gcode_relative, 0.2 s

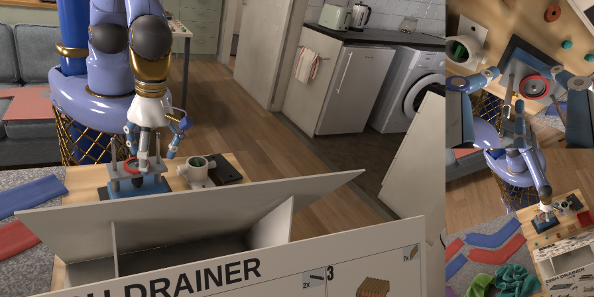R 485 -100 908, 0 0 -100, -23 -97 0, 73, tips 0 -44 146, 39 22 147, -39 23 147. Base. Camera 980 -381 1285, -61 61 -52, 65 75 12

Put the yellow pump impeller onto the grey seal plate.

G91 G1 X0.1 Y0.0 Z41.0 A0.0 B0.0 C0.0 S53.6
M100 (thumb) 0.0 9.3 0.0
M100 (index) -8.3 -5.2 0.0
M100 (middle) 8.3 -5.1 0.0
